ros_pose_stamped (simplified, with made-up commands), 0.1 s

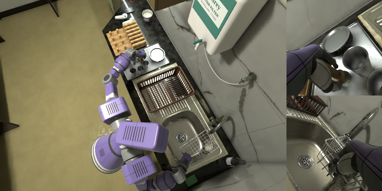R 395 -250 910, 20 6 -98, 84 50 20, 0, tips 20 50 124, 24 57 127, 5 42 121, -10 44 55. L 435 667 906, -2 6 -100, -96 -28 0, 34, tips 15 -22 124, 24 -71 125, 6 -71 125, -10 -40 66. Base. Camera 129 -164 2293, 12 33 -94, 92 -39 -2
right_pose: {position: {x: 0.3948, y: -0.2495, z: 0.9104}, orientation: {x: 0.495, y: 0.862, z: 0.077, w: 0.072}}
right_gripper: {position: 0.0000}
right_thumb: {thumb_x: 0.0200, thumb_y: 0.0496, thumb_z: 0.1236}
right_index: {index_x: 0.0240, index_y: 0.0568, index_z: 0.1272}
right_middle: {middle_x: 0.0051, middle_y: 0.0417, middle_z: 0.1210}
right_ring: {ring_x: -0.0100, ring_y: 0.0437, ring_z: 0.0551}
left_pose: {position: {x: 0.4349, y: 0.6673, z: 0.9057}, orientation: {x: -0.799, y: 0.601, z: 0.027, w: 0.019}}
left_gripper: {position: 0.0345}
left_thumb: {thumb_x: 0.0152, thumb_y: -0.0219, thumb_z: 0.1244}
left_index: {index_x: 0.0240, index_y: -0.0712, index_z: 0.1253}
left_middle: {middle_x: 0.0064, middle_y: -0.0715, middle_z: 0.1253}
left_ring: {ring_x: -0.0098, ring_y: -0.0401, ring_z: 0.0657}
base: {forward: 0.0000, left: 0.0000, turn_left: 0.000}

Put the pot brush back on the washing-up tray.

right_pose: {position: {x: 0.3946, y: -0.2496, z: 0.9114}, orientation: {x: 0.495, y: 0.862, z: 0.080, w: 0.075}}
right_thumb: {thumb_x: 0.0198, thumb_y: 0.0789, thumb_z: 0.1075}
right_index: {index_x: 0.0181, index_y: 0.0286, index_z: 0.1141}
right_middle: {middle_x: 0.0051, middle_y: 0.0377, middle_z: 0.1180}
right_ring: {ring_x: -0.0098, ring_y: 0.0426, ring_z: 0.0557}
left_pose: {position: {x: 0.4340, y: 0.6678, z: 0.9287}, orientation: {x: -0.799, y: 0.601, z: 0.027, w: 0.019}}
left_thumb: {thumb_x: 0.0154, thumb_y: -0.0219, thumb_z: 0.1244}
left_index: {index_x: 0.0240, index_y: -0.0711, index_z: 0.1253}
left_middle: {middle_x: 0.0064, middle_y: -0.0723, middle_z: 0.1255}
left_ring: {ring_x: -0.0098, ring_y: -0.0407, ring_z: 0.0655}
base: {forward: -0.0002, left: 0.0000, turn_left: 0.000}
